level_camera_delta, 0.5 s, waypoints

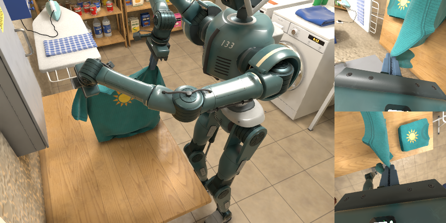R -63 563 885, -25 96 13, -38 -22 90, 2. L -315 575 767, -42 70 58, 35 71 -61, 3. Base. Camera 928, 0 68 74, 100 0 0

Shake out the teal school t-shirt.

R517549459501501501498 L519549461496501492502 B500500500
